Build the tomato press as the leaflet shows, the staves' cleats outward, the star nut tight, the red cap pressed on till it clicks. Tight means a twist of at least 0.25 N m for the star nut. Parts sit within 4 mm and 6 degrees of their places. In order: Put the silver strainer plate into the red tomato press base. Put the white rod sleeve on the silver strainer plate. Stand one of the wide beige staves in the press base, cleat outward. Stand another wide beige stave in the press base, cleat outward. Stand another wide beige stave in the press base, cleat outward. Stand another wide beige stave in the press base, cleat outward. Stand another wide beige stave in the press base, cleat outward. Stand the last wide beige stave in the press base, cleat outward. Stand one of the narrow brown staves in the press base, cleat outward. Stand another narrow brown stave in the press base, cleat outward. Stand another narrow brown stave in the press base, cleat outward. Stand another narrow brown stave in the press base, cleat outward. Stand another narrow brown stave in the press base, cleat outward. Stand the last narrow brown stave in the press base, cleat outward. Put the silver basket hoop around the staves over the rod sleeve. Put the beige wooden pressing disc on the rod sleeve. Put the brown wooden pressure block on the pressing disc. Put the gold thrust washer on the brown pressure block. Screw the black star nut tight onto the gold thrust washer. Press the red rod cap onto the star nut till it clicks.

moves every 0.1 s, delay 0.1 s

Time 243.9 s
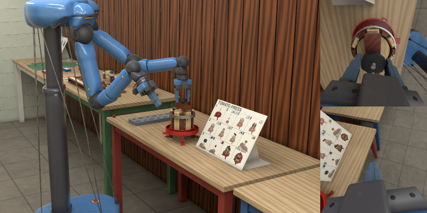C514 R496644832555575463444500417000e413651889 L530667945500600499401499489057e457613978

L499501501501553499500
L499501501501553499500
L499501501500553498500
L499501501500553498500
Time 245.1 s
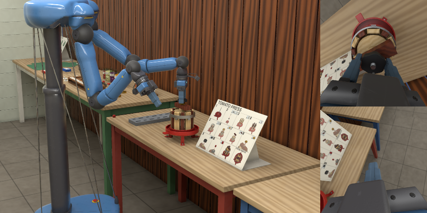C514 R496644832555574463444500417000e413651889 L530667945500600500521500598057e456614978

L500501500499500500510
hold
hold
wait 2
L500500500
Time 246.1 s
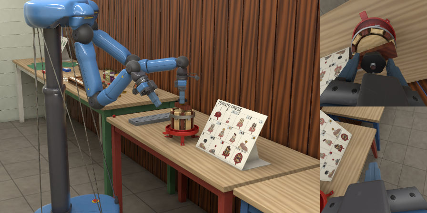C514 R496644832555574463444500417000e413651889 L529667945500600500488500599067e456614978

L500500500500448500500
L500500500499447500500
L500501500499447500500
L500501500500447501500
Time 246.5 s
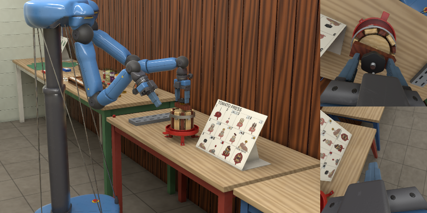C514 R496644832555574463444500417000e413651889 L530667945501600499420501560067e456614978

L500500500500448501500
L500500500500448500500
L499500500500447500500
L499500500500447500500
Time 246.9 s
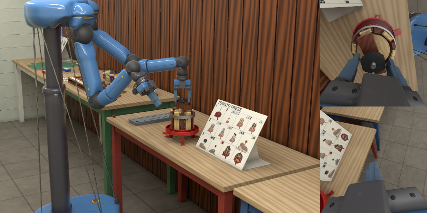C514 R496644832555574463444500417000e413651889 L530667945500600500401500484067e456614978

L500501500500447500500
L500501500499447500500
L500500500499447500500
L499501501500447500500
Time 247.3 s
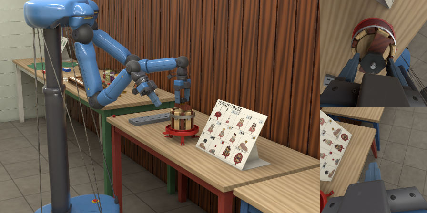C514 R496644832555574463444500417000e413651889 L530667945501600499443500418067e456614978

L500500501500447500500
L500500500499448500500
L500500500499448500500
L499501500499447501500
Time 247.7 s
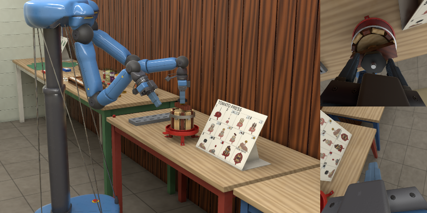C514 R496644832555574463444500417000e413651889 L530667945501600499520499402067e456614978

L500501500500447501500
L500500500500447500500
L500500500500447500500
L499501500500448500500
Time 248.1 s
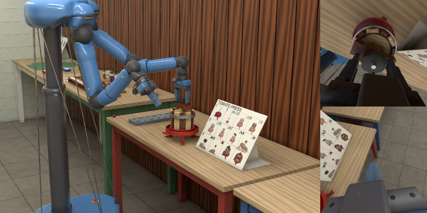C514 R496644832555574463444500417000e413651889 L530667945500600500585500447067e457614978

L500500500499448500500
L499501500499447500500
L500501500500450500500
L500501500500469500500
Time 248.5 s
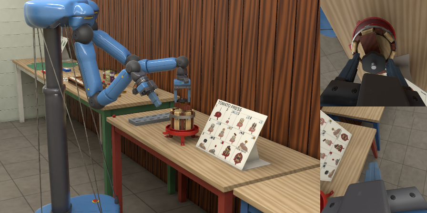C514 R496644832555574463444500417000e413651889 L529667945500600500597500522067e456614978

hold
hold
L500500500500500500460
L500500500500500500460
L500500500500500500460
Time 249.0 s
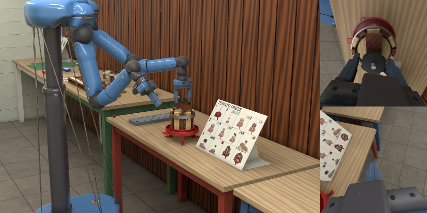C514 R496644832555574463444500417000e413651889 L530667945500600499595500531067e456614978

hold
L499501500500500500460
L499501500500500500490
L499501500500504500490
L499501500500523500490
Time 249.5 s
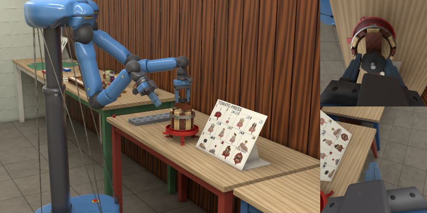C514 R496644832555574463444500417000e413651889 L530667945501600499595500531057e456614978

L499501500500542500500
L499501500500551500500
L499501500501553500500
L499501500501553500500
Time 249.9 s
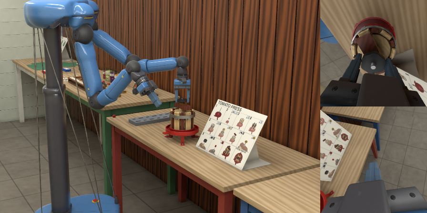C514 R496644832555574463444500417000e413651889 L530667945500600499595500469057e457614978

L499501500500553500500
L499501500500553499500
L499501500501553499500
L499501500500553499500
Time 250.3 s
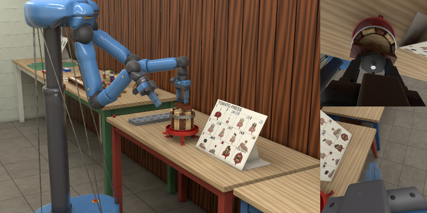C514 R496644832555575463444500417000e413651889 L530667945500600499543499410057e457614978

L499501500500553500500
L499501500500553500500
L499501500500553499500
L499501500501553499500
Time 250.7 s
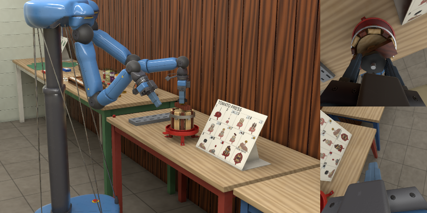C514 R496644832555574463444500417000e413651889 L530667945500600499465499406057e457614978

L499501500501553500500
L499501500501553499500
L499501501501553499500
L499501501501553499500
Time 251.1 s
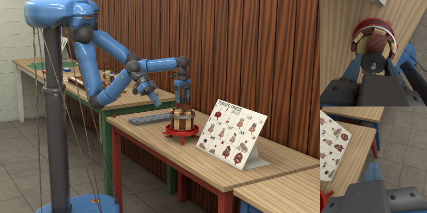C514 R496644832555574463444500417000e413651889 L530667945500600499408499461057e457613978

L499501501501552499500
L499501500501552499500
L499501500500553499500
L499501500500553499500
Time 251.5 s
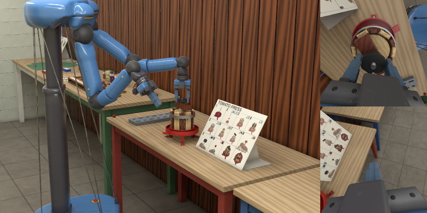C514 R496644832555575463444500417000e413651889 L530668945499600499408500539057e457613978

L499501500500553498500
L499501500500553498500
L499501500500553499500
L499501500499553499500
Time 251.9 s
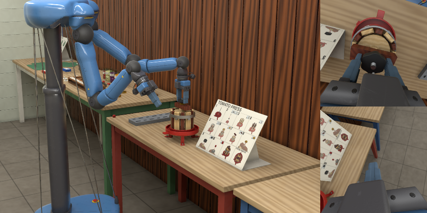C514 R496644832555575463444500417000e413651889 L530668945500600500464500593057e457613978

L499501500499550499500
L499501500499531500500
L499501500499510500500
hold
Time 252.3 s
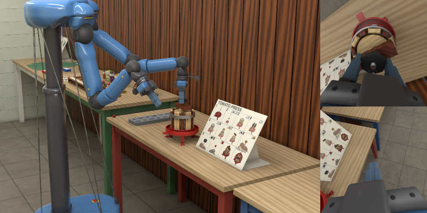C514 R496644832555575463444500417000e413651889 L530668945500600500521500598057e457614978

hold
L500500500500500500500
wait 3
L500500500500500500510
hold
hold
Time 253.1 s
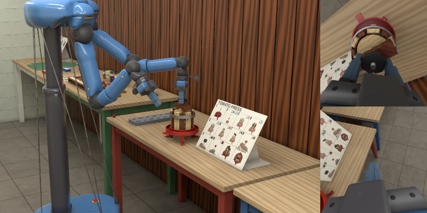C514 R496644832555574463444500417000e413651889 L530668945500600500521500598059e457613978

hold
L499501500500491500500
L499501500499471500500
L499501500499454500500
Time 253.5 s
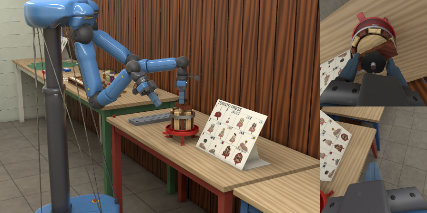C514 R496644832555574463444500417000e413651889 L530668945500600500501500600067e456614978

L499500501500448500500
L500500501500448500500
L500501500500447500500
L500501500499447500500
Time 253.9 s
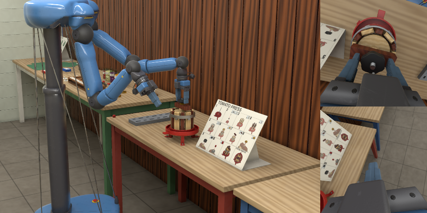C514 R496644832555574463444500417000e413651889 L530668945501600500429501571067e456614978

L500500500499447500500
L500500500500447501500
L500500500500447501500
L499501500500448500500
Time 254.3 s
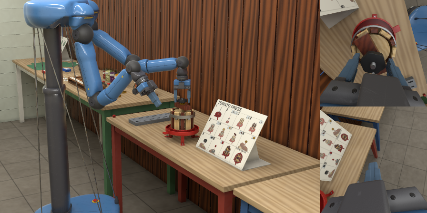C514 R496644832555574463444500417000e413651889 L530668945500600500400500498067e457613978

L499501500500448500500
L500500500499447500500
L500500500499447500500
L499501500500448500500
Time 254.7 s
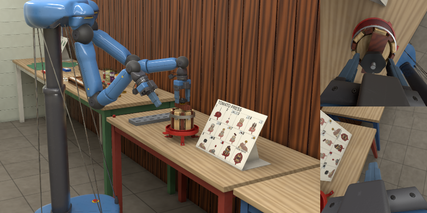C514 R496644832555574463444500417000e413651889 L530668945501600499432500426067e456614978

L500501500500447501500
L500500500499447500500
L500500500499447500500
L499501500500447501500
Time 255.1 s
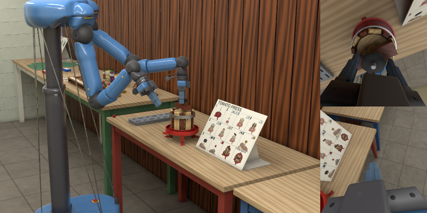C514 R496644832555574463444500417000e413651889 L529668945500600499506499400067e456614978

L500500500500447500500
L500500500500448500500
L500501500500447500500
L500501500499447500500
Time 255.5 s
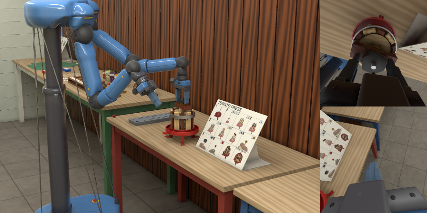C514 R496644832555574463444500417000e413651889 L530668945500600500576500435067e457614978

L499501500499447500500
L499500501500447500500
L500500500500448500500
L500500500500456500500
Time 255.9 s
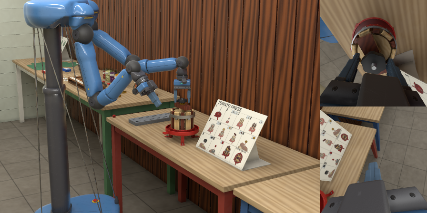C514 R496644832555574463444500417000e413651889 L529668945501600500600500510067e456614978

L500500500500476500500
hold
hold
L500501500500500500460
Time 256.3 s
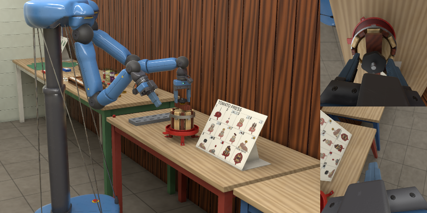C514 R496644832555574463444500417000e413651889 L530668945500600500595500531067e456614978

L500501500500500500460
L499500500500500500460
hold
L499501500500500500490
L499501500500500500490
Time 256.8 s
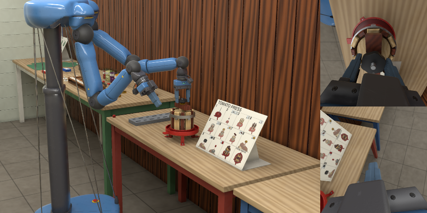C514 R496644832555575463444500417000e413651889 L530668945501600500595499531057e456614978

L499501500500509500490
L499501500500529500500
L499501500500546500500
L499501500500552500500
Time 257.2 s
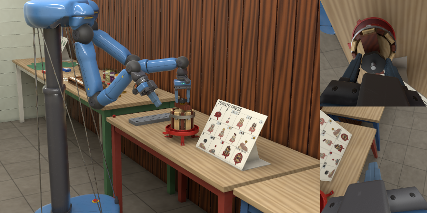C514 R496644832555575463444500417000e413651889 L530668945501600500600499492057e456614978

L499501500500553500500
L499501500500553500500
L499501500501553500500
L499501500501553500500
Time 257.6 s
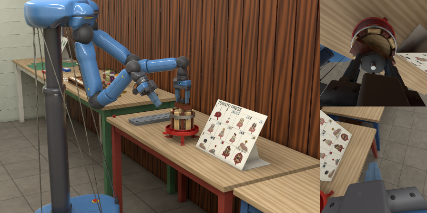C514 R496644832555574463444500417000e413651889 L530668945500600499563499423057e457614978

L499501500501553500500
L499501500501553500500
L499501500501553499500
L499501500501552499500
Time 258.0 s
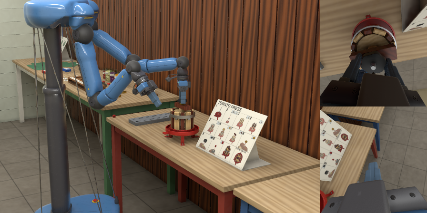C514 R496644832555575463444500417000e413651889 L530668945500600499488499401057e457614978

L499501500501553499500
L499501501501553499500
L499501501501553499500
L499501501501553499500
